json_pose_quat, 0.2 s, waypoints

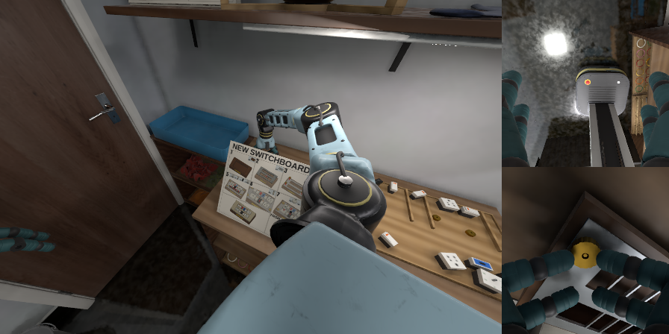R 406 -613 43, -6 6 -100, -73 -68 0, 16, tips 18 -16 108, 19 16 107, -19 13 107, -19 -13 107. L 523 142 271, 0 0 -100, 0 -100 0, 112, tips 19 66 131, 19 -66 131, -19 -66 131, -19 66 131. Base. Head -54 46. Camera 101 -67 625, 40 -57 -72, -81 -58 0
{"right": {"position": [0.406, -0.613, 0.043], "rotation": [0.016, -0.917, 0.398, 0.038], "gripper": 0.016, "thumb": [0.018, -0.016, 0.108], "index": [0.019, 0.016, 0.107], "middle": [-0.019, 0.013, 0.107], "ring": [-0.019, -0.013, 0.107]}, "left": {"position": [0.523, 0.142, 0.271], "rotation": [0.001, -1.000, 0.000, 0.001], "gripper": 0.112, "thumb": [0.019, 0.066, 0.131], "index": [0.019, -0.066, 0.131], "middle": [-0.019, -0.066, 0.131], "ring": [-0.019, 0.066, 0.131]}, "base": [0.000, 0.000, 0.000], "head": [-0.949, 0.799]}

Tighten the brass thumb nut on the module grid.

{"right": {"position": [0.424, -0.608, 0.041], "rotation": [0.034, -0.590, 0.806, 0.027], "gripper": 0.013, "thumb": [0.018, -0.015, 0.108], "index": [0.019, 0.014, 0.107], "middle": [-0.019, 0.014, 0.107], "ring": [-0.019, -0.014, 0.107]}, "left": {"rotation": [0.000, -1.000, 0.000, 0.000]}, "head": [-0.946, 0.799]}
